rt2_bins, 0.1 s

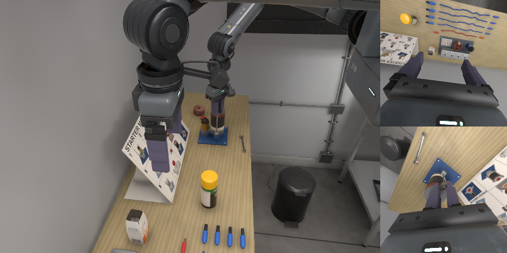R 471 -265 163, 0 0 -100, 66 75 0, 19. L 518 322 479, 0 0 -100, 0 100 0, 94. Base. Camera 407 676 797, 15 -78 -60, -99 -17 -3

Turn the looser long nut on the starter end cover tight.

0 128 128 128 128 128 128 255 128 128 128 128 128 128 0 128 128 128
